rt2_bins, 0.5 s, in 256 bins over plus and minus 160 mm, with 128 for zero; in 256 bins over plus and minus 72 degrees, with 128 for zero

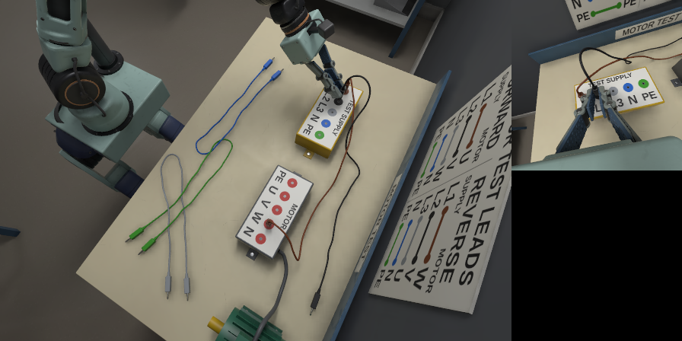R 561 326 102, 67 -1 -74, -1 -100 0, 11. Base. Camera 631 -142 700, -21 28 -94, 86 50 -5

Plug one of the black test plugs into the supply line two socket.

0 128 128 110 128 128 128 255 128 128 128
